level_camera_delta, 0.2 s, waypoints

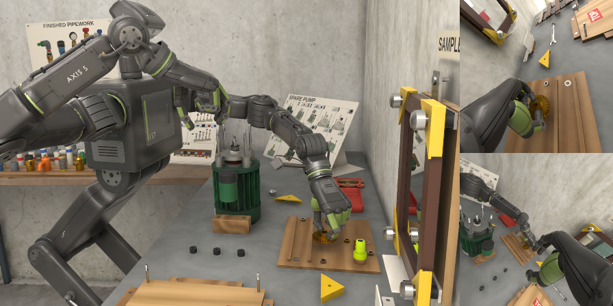R -59 143 825, 10 97 23, 96 -15 23, 43, tips 15 18 124, 24 75 125, 6 76 126, -10 40 66, -22 40 60. L 206 450 899, 0 100 0, -29 0 96, 11, tips 18 -28 107, 18 -64 108, 6 -44 65, -10 -41 58, -21 -40 52. Base. Camera 487, -1 25 97, 100 5 0

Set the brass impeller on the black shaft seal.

R499499501500500500499t500500500i500500500r500500500l500500500 L497440504499501499489t500493497i501507497m500499498r500500499l500499499 B500500500
